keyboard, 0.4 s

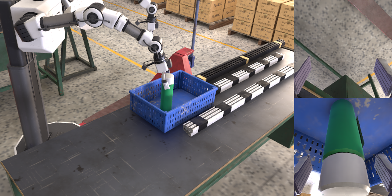R 131 746 1343, 34 94 -5, 16 0 99, 96. L 47 739 1920, 0 100 0, 6 0 100, 96. Camera 1739, 2 53 85, 100 -3 0

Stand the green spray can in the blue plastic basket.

R> r15
